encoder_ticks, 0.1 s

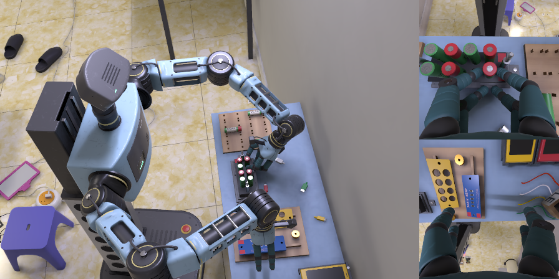R joints 116 49 -113 95 -73 87 -60, 502 -248 154, 0 0 -100, 19 -98 0, 112, tips 19 -66 131, 19 66 131, -19 66 131, -19 -66 131. L joints 90 20 -108 63 -54 96 141, 453 101 40, -56 -12 -82, -20 98 -1, 19, tips 19 18 131, 19 -17 130, -19 -9 131, -19 11 131. Torso joints 619. Base. Camera 531 -813 1411, -14 59 -80, 99 11 -9
3373,2611,766,3124,1212,3033,1370,112,19,-66,131,19,66,131,-19,66,131,-19,-66,131,3075,2275,823,2765,1437,3139,3652,19,19,18,131,19,-17,130,-19,-9,131,-19,11,131,619,0,0,2048

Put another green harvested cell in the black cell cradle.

3373,2611,766,3123,1213,3033,1370,112,19,-66,131,19,66,131,-19,66,131,-19,-66,131,3074,2275,823,2765,1436,3139,3652,17,19,17,131,19,-16,130,-19,-16,131,-19,16,131,619,0,0,2048
